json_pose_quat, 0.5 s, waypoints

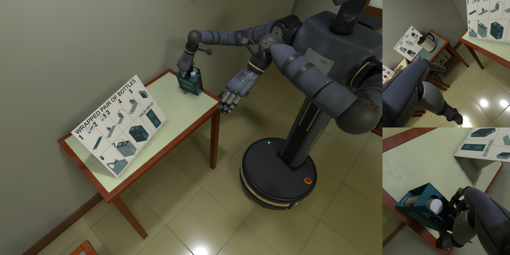R 419 -542 143, -21 -38 -90, 86 37 -35, 31, tips 15 14 107, 16 76 108, 7 43 74, -10 40 66, -21 39 59. L 509 -24 382, 0 0 -100, -100 0 0, 96, tips 15 12 123, 21 -106 124, 4 -106 125, -13 -107 122, -28 -104 102. Base. Camera 928 425 981, -29 -56 -78, -86 51 -5
{"right": {"position": [0.419, -0.542, 0.143], "rotation": [0.010, 0.516, 0.828, -0.221], "gripper": 0.031, "thumb": [0.015, 0.014, 0.107], "index": [0.016, 0.076, 0.108], "middle": [0.007, 0.043, 0.074], "ring": [-0.010, 0.040, 0.066], "little": [-0.021, 0.039, 0.059]}, "left": {"position": [0.509, -0.024, 0.382], "rotation": [0.000, -0.707, 0.707, 0.000], "gripper": 0.096, "thumb": [0.015, 0.012, 0.123], "index": [0.021, -0.106, 0.124], "middle": [0.004, -0.106, 0.125], "ring": [-0.013, -0.107, 0.122], "little": [-0.028, -0.104, 0.102]}, "base": [0.000, 0.000, 0.000]}

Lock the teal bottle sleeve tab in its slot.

{"right": {"position": [0.422, -0.541, 0.135], "rotation": [-0.066, 0.484, 0.809, -0.327], "gripper": 0.029, "thumb": [0.015, 0.014, 0.104], "index": [0.016, 0.078, 0.108], "ring": [-0.010, 0.041, 0.066]}}
